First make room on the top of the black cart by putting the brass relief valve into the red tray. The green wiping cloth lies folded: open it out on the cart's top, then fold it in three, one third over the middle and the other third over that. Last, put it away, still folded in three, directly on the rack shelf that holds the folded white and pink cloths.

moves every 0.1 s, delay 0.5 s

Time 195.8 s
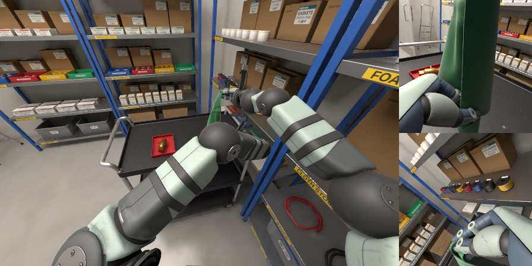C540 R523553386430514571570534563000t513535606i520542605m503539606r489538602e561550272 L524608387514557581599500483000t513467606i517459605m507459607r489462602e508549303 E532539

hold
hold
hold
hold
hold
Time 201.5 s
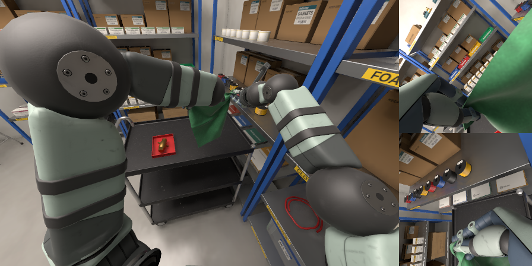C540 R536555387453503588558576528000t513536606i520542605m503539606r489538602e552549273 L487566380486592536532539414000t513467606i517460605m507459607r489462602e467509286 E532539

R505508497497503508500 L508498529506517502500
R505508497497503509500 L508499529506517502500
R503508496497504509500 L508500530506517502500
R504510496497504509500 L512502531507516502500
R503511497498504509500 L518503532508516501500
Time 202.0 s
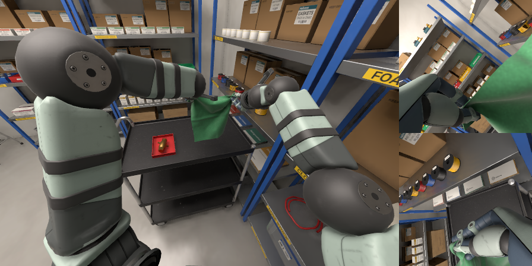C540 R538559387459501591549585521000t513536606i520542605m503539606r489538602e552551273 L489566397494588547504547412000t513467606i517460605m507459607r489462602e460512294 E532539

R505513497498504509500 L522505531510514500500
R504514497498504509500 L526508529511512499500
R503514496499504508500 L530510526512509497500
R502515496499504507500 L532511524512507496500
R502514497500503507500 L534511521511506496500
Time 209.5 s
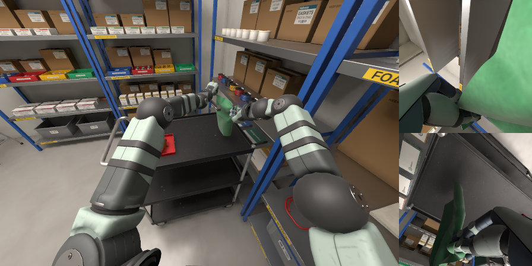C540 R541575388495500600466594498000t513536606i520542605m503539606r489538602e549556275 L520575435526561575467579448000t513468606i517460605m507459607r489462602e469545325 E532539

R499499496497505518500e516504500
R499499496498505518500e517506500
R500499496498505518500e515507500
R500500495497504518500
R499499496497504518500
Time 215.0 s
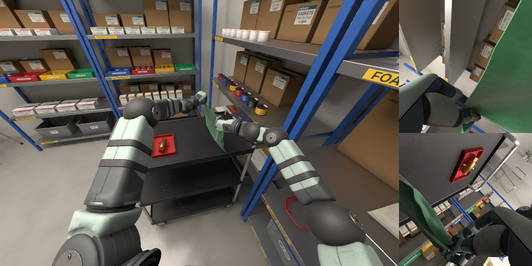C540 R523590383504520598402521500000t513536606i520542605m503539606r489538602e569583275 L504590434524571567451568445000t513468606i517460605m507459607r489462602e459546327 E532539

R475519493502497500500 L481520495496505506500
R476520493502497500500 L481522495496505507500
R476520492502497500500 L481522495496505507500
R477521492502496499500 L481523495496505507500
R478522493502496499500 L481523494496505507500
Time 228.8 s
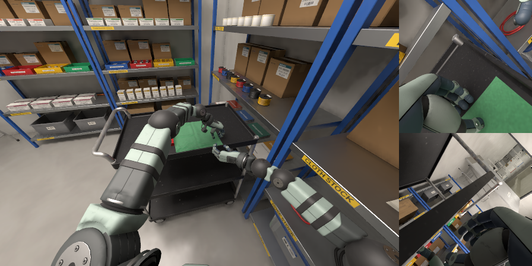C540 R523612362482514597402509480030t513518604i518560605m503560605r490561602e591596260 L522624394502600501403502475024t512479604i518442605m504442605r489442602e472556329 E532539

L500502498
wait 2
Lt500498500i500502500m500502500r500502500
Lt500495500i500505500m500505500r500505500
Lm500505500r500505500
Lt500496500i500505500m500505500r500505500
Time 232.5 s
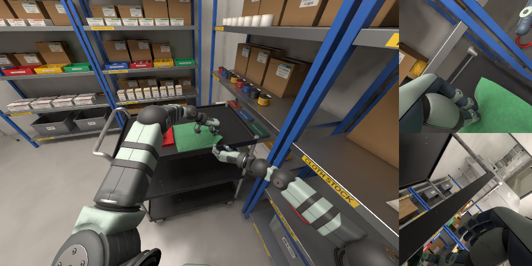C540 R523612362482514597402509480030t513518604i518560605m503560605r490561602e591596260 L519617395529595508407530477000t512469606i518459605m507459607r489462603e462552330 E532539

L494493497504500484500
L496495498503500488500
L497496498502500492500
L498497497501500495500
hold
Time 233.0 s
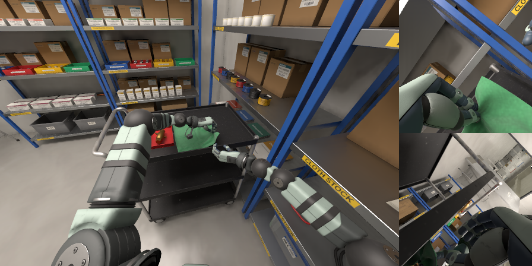C540 R523612362482514597402509480030t513518604i518560605m503560605r490561602e591596260 L516612395560579515424562481000t512469606i518459605m507459607r489462603e451560332 E532539

L501499498
hold
hold
L500499498
hold
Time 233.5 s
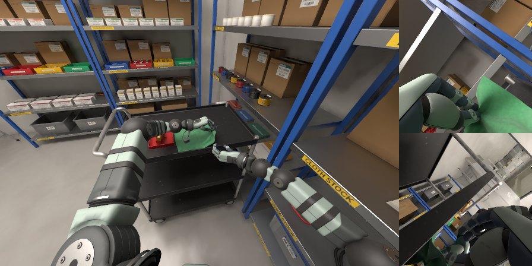C540 R523612362482514597402509480030t513518604i518560605m503560605r490561602e591596260 L515610394572567518435575483000t512469606i518459605m507459607r489462603e448565333 E532539

R500499499
R499498505500500501500
R497496513500501502500
R494494521499501503500e477502515
R492493526499501503500e470502519
R492495525e469499518
R494497521500500502500
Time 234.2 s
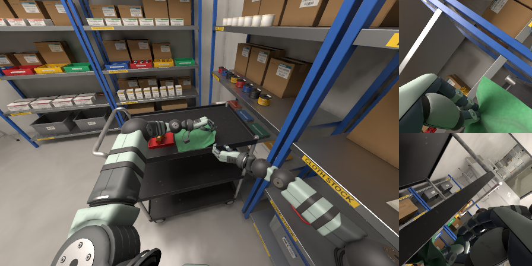C540 R523612363482514597402508480030t513518604i518560605m503560605r490561602e590596261 L515610395572567518435574483000t512469606i518459605m507459607r489462603e448566333 E532539

R496498518
R497499517
R497499515
R497500513
R498500508
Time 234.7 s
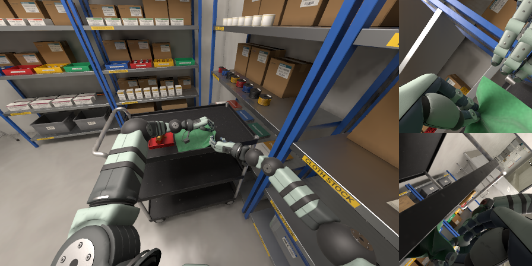C540 R519610376482514597402504481030t513518604i518560605m503560605r490561602e577596269 L515610394572567518435575483000t512469606i518459605m507459607r489462603e448566333 E532539

hold
hold
hold
hold
hold
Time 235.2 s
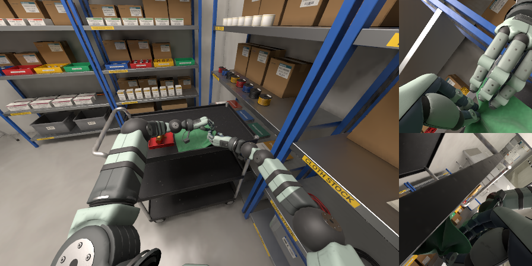C540 R518610385482514597402503481030t513518604i518560605m503560605r490561602e564591275 L515610394572567518435575483000t512469606i518459605m507459607r489462603e448566333 E532539

R500499497
R500499496
hold
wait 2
Rt500504500i500497500m500497500r500497500
Rt500506500i500495500m500495500r500495500
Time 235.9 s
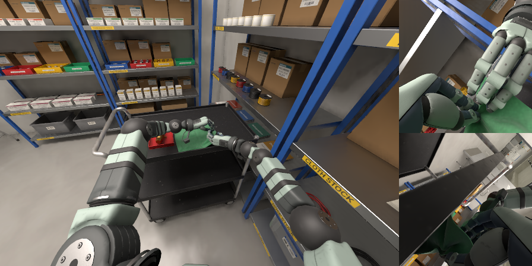C540 R518610385482514597402503481030t513518604i518560605m503560605r490561602e565591275 L515610394572567518435575483000t512469606i518459605m507459607r489462603e448566333 E532539

Ri500495500m500495500r500495500
Rt500505500i500494500m500495500r500494500
Rt500504500i500494500m500495500r500494500
Rt500504500i500494500m500495500r500494500
Rt500504500i500494500m500495500r500494500
Rt500504500i500494500m500495500r500494500
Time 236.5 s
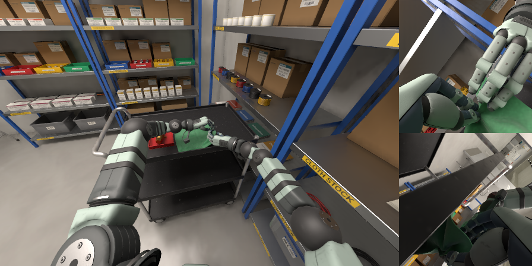C540 R518610385482514597402503481022t513522604i518557605m503557605r490557602e565591275 L515610394572567518435575483000t512469606i518459605m507459607r489462603e448566333 E532539

Rt500504500i500494500m500495500r500494500
Rt500505500i500494499m500495500r500494500
Rt500505500i500493499m500495500r500494500
Rt500505500m500494500r500494499
Rt500506500i500495499m500494500
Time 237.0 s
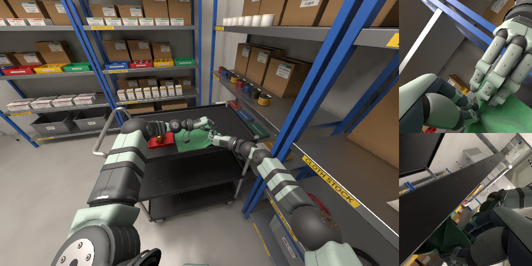C540 R518610385482514597402503481008t513528605i518548606m503549605r489549603e565591275 L515610394572567518435575483000t512469606i518459605m507459607r489462603e448566333 E532539

Rt500508499
Rt500508498m500497499
Rt501517495i498491497m501495497
Rt502524491i498487495m501492496
Rt503526489i498486494m501492495
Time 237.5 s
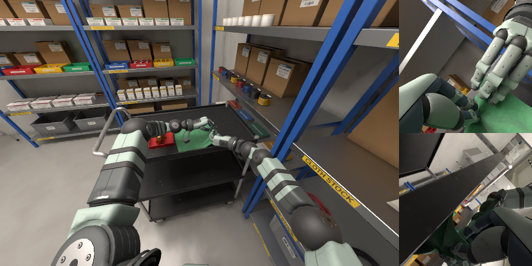C540 R518610385482514597402503481000t513532605i518543606m503542606r489539602e565591275 L515610394572567518435575483000t512469606i518459605m507459607r489462603e448566333 E532539

Rt503526489
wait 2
Lt503476490i498510495r500499500
Lt502487495i499501499m497500498r499493500
Lt500502498i499488501m497490499r499487501
Lt500510499i498486500m498485499r500483500
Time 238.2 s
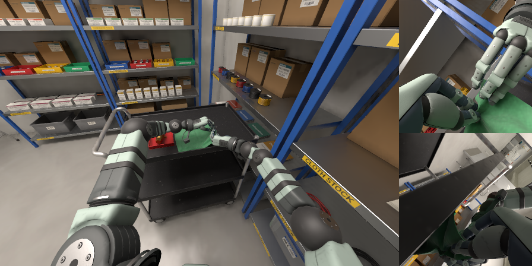C540 R518610385482514597402503481000t512533606i519542606m505541607r489538602e565591275 L515610394572567518435575483000t512469606i518459605m507459607r489462603e448566333 E532539

Lt501513500i499482500m498485499r500487500
Li499490500m499491500r501492499
Lt500504500i499496500
hold
Lr500499500
Lt500499500
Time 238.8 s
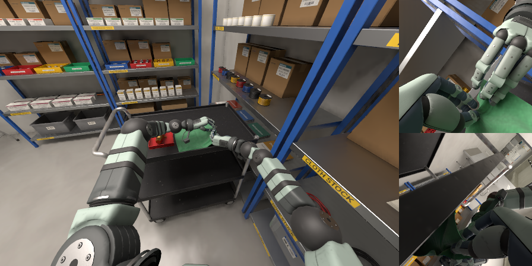C540 R518610385482514597402503481000t512533606i519542606m505541607r489538602e565591275 L515610394572567518435575483012t513473604i518449605m504448605r489447603e448566333 E532539

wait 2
L495491500e492500499
L490484502500500501500e485497498
L488481505501499502500
R500500497 L491484508501498505500
R502502497500500499500 L496488511502496509500
R504504497500500498500 L499493513503493513500
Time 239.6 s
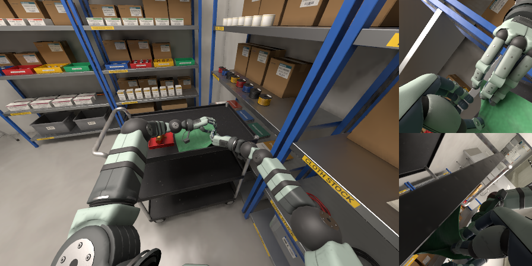C540 R518610385482514597402503481000t512533606i519542606m505541607r489538602e565591275 L515610394572567518435574483024t513479604i517442605m503442605r489442602e447565333 E532539

R504505497500500497500 L501496514504492516500
R503505496500500497500 L501497516504491516500
L501498517503491516500
R501500497 L501498517503491516500
L501498517504492516500
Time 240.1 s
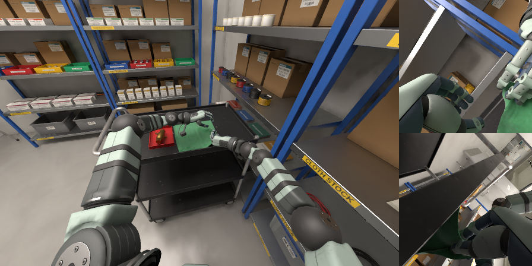C540 R518611384482515597402504481000t512533606i519542606m505541607r489538602e565591275 L510603400565573523429568482024t513479604i517442605m503442605r489442602e445557331 E532539

L502500516504492516500
L503503517504491516500
L504505518504491516500
L506510520503492516500
R500499498 L507513521503492516500
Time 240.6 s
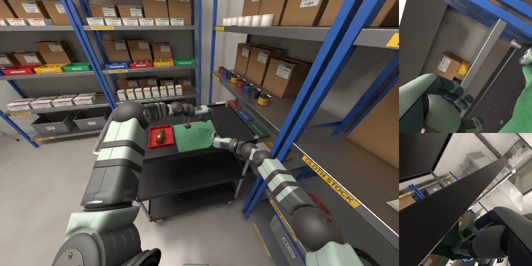C540 R519613384482515597402507481000t512533606i519542606m505541607r489538602e565591274 L510603410536586535416546473024t513479604i517442605m503442605r489442602e455547328 E532539

L507515519503492515500
L507513516504493513500
L506510512503495510500
L504507507502496507500
L501503502
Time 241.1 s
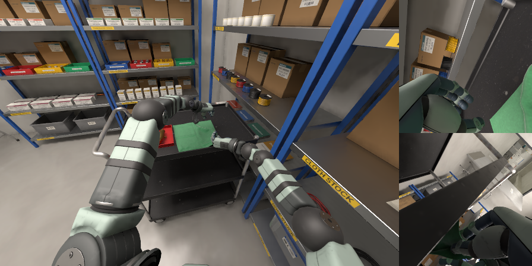C540 R519613384482515597402507481000t512533606i519542606m505541607r489538602e565591275 L510606421503590543410522461024t513479604i517442605m503442605r489442602e469551328 E532539

hold
hold
hold
hold
hold
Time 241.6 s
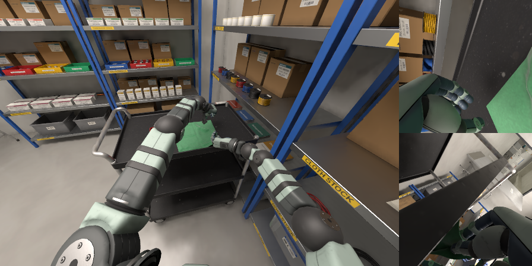C540 R519613384482515597402507481000t512533606i519542606m505541607r489538602e565591274 L512613429482587546412507453024t513479604i517442605m503442605r489442602e476563330 E532539

L500499496
hold
hold
hold
L502504498503500502500
L504510499506500503500
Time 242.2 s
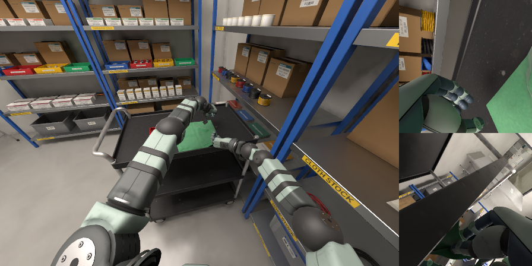C540 R519613384482515597402507481000t512533606i519542606m505541607r489538602e565591274 L512612430482587547412507453024t513479604i517442605m503442605r489442602e475563330 E532539

L505515499506500502500
L504516499505501501500
L502517499
L500515498
L500508498
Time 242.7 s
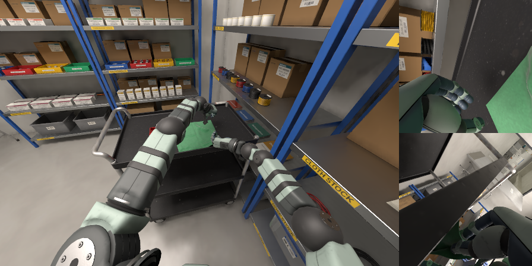C540 R519613384482515597402507481000t512533606i519542606m505541607r489538602e565591274 L513614430480585549412507453024t513479604i517442605m503442605r489442602e478563329 E532539

hold
hold
hold
hold
L500500497
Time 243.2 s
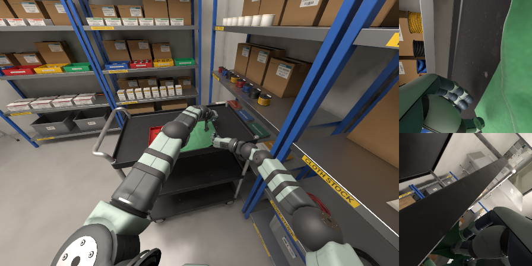C540 R519613384482515597402507481000t512533606i519542606m505541607r489538602e565591274 L514623431479582554411508454024t513479604i517442605m503442605r489442602e479567329 E532539

L500501497
L499502496
L499501497
L500501497
L500502497
L500502497
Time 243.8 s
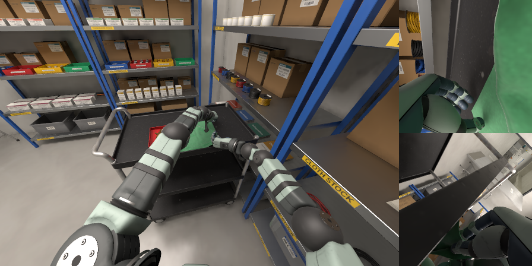C540 R519613384482515597402507481000t512533606i519542606m505541607r489538602e565591274 L514623431479582554411508454024t513479604i517442605m503442605r489442602e479568330 E532539

L500502497
Lt501501500
Lt501497500i500503500m500504500r500504500
Lt501496500i500505500m500505500r500505500
Lm500505500r500505500
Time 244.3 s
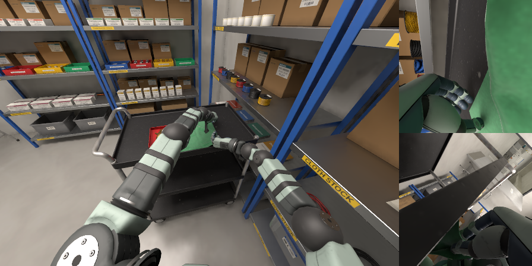C540 R519613384482515597402507481000t512533606i519542606m505541607r489538602e565591275 L514624431479582554411508454024t512479604i517442605m503442605r489442602e479568330 E532539

L499502497t501496500i501506500m500505500r500505500
Lt501496500i501506500m500505500r500505500
Li501507500m500505500r500505500
Lt500496500i500508499m500506500r500505500
Lt500496500i500509499m500506500r500505500
Lt500496500i500509499m500506500r500505500
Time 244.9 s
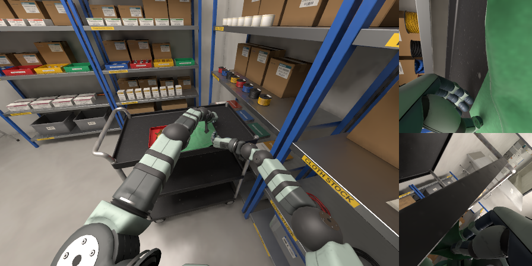C540 R519613384482515597402507481000t512533606i519542606m505541607r489538602e565591275 L514624431480582554411508454017t512476604i517444606m503447605r489447602e479568330 E532539

Lt500496500i500508499m500506499r500506500
Lt500496500i500507498m500506499r500506500
Lt500496500i500506498m500504500r500505500
Lt500495500
L499502496t500494500
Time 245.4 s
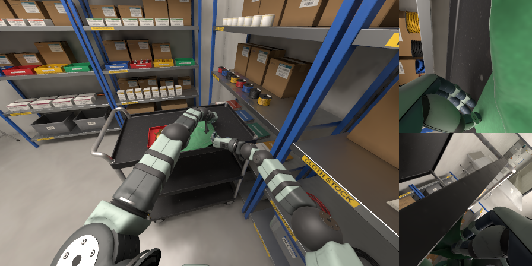C540 R519613384482515597402507481000t512533606i519542606m505541607r489538602e565591275 L514624431480581554411509454003t513470604i517452606m503455606r489455602e479568330 E532539

Lt500493499
Lt500492498i500502499m500502499
Lt501486495i500506498m501504498
Lt502480491i499510496m501506496
Lt503478490i499512495m501507496
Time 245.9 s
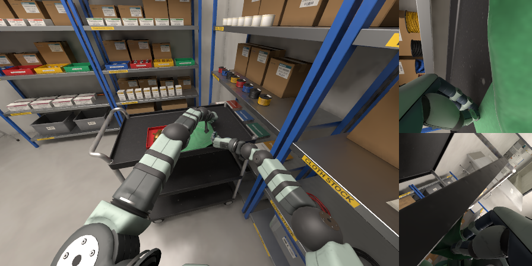C540 R519613384482515597402507481000t512533606i519542606m505541607r489538602e565591275 L514624431480581554411508454000t513467605i517458605m503461606r489462603e479568330 E532539

hold
Lt503481491
L500503496t503483492i496511495
R502499498 L498498497500500498500
R503499497500500499500 L497491498500500494500
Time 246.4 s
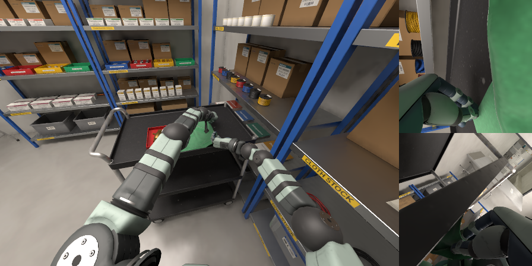C540 R519613384482515597402507481000t512533606i519542606m505541607r489538602e565591275 L514624431480581554411508454000t512462604i518458606m503462605r489462602e479568330 E532539

R505498496500500498500 L498483499500500492500t503487494
R505497495500500498500 L498480498500500491500
R505497496 L498481497501501492500
R504498496500499499500 L498484498501501493500
L499491498t501508503i498498501m501495501r500496500
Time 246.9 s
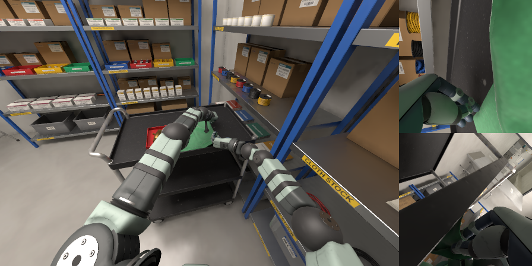C540 R519613384482515597402507481000t512533606i519542606m505541607r489538602e566591274 L514623431482582554412510454000t512455602i520461605m503464605r489462602e478566330 E532539

Lt500508502i499498501
hold
Lt499507501
Lt499506501i500501500
Lt499504501
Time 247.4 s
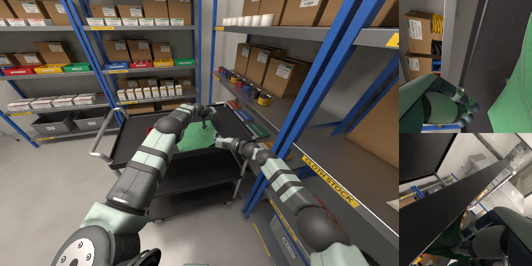C540 R522613383482516597402510480000t512533606i519542606m505541607r489538602e568590274 L513615432494583555414523455000t512455602i519460605m503463605r489462602e474562330 E532539

Lt498505501i500501500m499497501
Lt498505500i501500500
hold
Lt498504500
hold
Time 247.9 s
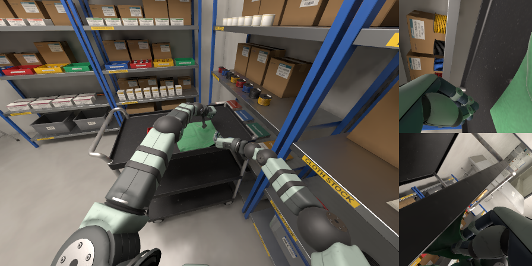C540 R522613383482516597402510480000t512533606i519542606m505541607r489538602e568590274 L513615432494583555414523455000t512458602i520458606m504461604r489458602e474562330 E532539

L500499496497498500500t497508501i501496501m499493502r500495500
L500500493494496500500t497518502i501488503m499487502r500487501
L500501491490495501500t497524502i502483502m498479503r500484500
L500501490488494502500i501484501m500486500r501490499
L500502491489494502500t500510501i500490500m501490500r500493499
L501501492491495501500t501504501i499496499
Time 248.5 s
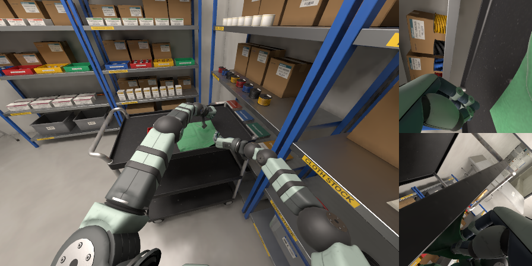C540 R522613383482516597402510480000t512533606i519542606m505541607r489538602e568590274 L513615431494584554414523455000t512458600i521458606m503462604r489458602e474562330 E532539

L500502493494497500500t502501501i498500498m501498500
L499503494497498500500i497501499r500499500
L499506496
L500508497t501499501i498500500
L500512497i499501499
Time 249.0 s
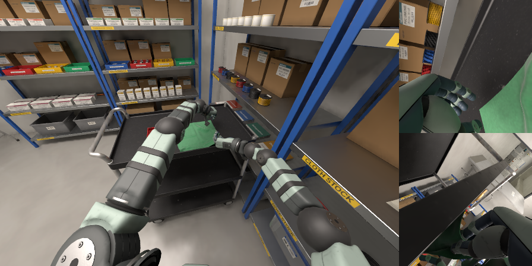C540 R522613383482516597402510480000t512533606i519542606m505541607r489538602e568590274 L513616428487592537419512443029t510482603i522438608m503441605r489442602e475564330 E532539

L500512497t501499501i499501499
L500507496500500500500
hold
hold
hold
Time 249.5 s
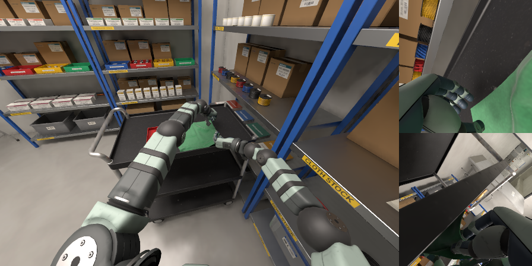C540 R521613383482516597402510480000t512533606i519542606m505541607r489538602e568590274 L513620427486594533420509441029t511482604i518439606m503440605r489440602e475567331 E532539

L500499497
L500500497
L499502497
L500502496
L500501496
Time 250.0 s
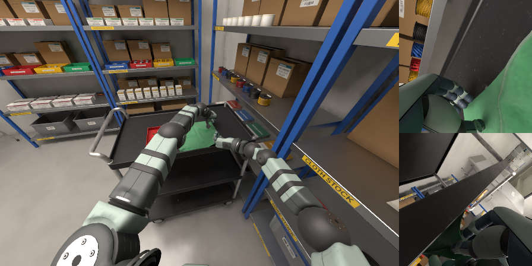C540 R521613383482516597402510480000t512533606i519542606m505541607r489538602e568590274 L513623427486594532420509441028t512481604i518440606m503440605r489440602e476568331 E532539

L500502496t501500500
hold
L499502497t502500500
hold
Lt503500500
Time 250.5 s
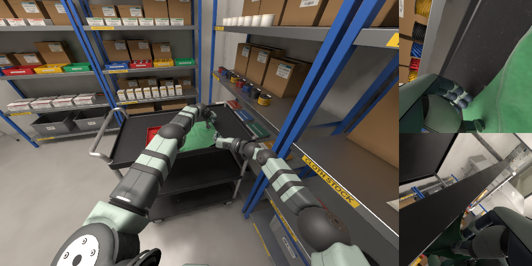C540 R522613383482516597402510480000t512533606i519542606m505541607r489538602e568590274 L513624427486594533420509441028t511481604i518440606m503440605r489440602e476569331 E532539

L500503497
hold
hold
L500500497t503500501
L500498497t504500501
L499498496498501502500
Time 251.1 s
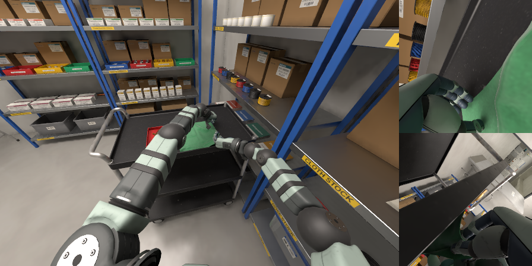C540 R522613383482516597402510480000t512533606i519542606m505541607r489538602e568590274 L513624427486594533420509441028t511481604i518440606m503440605r489440602e476570331 E532539

L497499495497501504500
L497501495498500504500
L498502496t501501500
Lt500502500
hold
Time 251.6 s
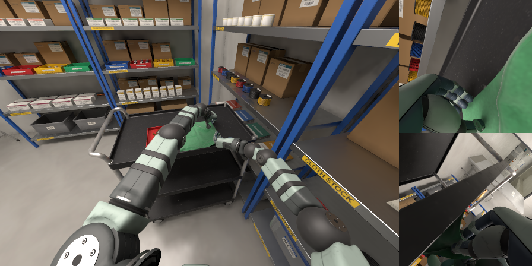C540 R521613383482516597402510480000t512533606i519542606m505541607r489538602e568590274 L513623427485594531420507441028t514481605i518440606m503440605r489440602e476571331 E532539

L499501496t500502500
hold
Lt499503500
hold
L499502496
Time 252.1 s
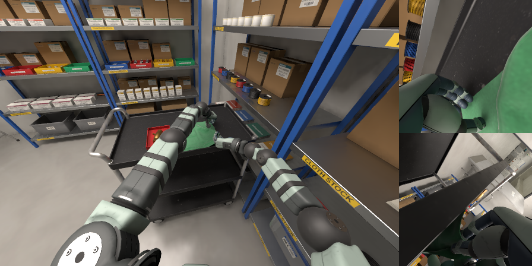C540 R522613383482516597402510480000t512533606i519542606m505541607r489538602e568590274 L513624427482594530419503441027t514480605i518440606m503440605r489440602e476575331 E532539

hold
hold
L499503496
Lt499501501
hold
hold
L498504497t500501500
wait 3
Lt501500500
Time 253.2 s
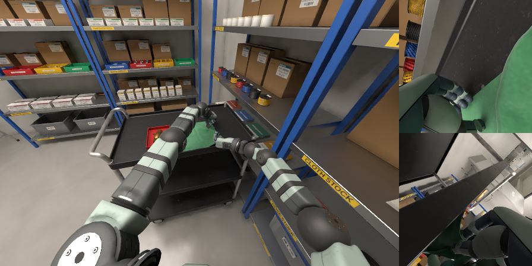C540 R522613383482516597402510480000t512533606i519542606m505541607r489538602e568590274 L513624427482594530419504441028t512481605i517440605m503440605r489440602e476574332 E532539

hold
Lt501496500i500503500m500504500r500503500
Lt501495500i500505500m500505500r500505500
Lt501494500m500505500r500505500
L498504496499500500500t500494500i500506500m500505500r500505500
L498504496t500495500i500506500m500505500r500505500
Lt500495500i500507500m500505500r500505500
Lt500495500i500508500m500506500r500505500
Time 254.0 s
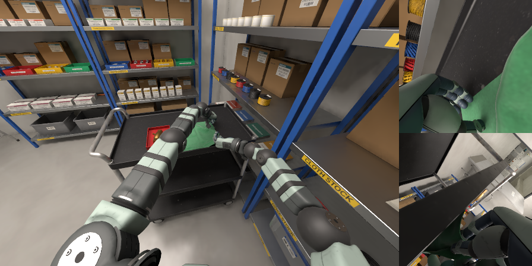C540 R521613383482516597402510480000t512533606i519542606m505541607r489538602e568590274 L513624427482594530419504441026t512481605i517441605m503442605r489441602e476575332 E532539

Lt500495500i501508499m500506500r500505500
Lt500495500i501509499m500506500r500505500
L499504495t500495500i501508499m500506500r500505500
Lt500494499i500506499m500506499r500505500
L499504495t500494500i500506499m500506500r500505500
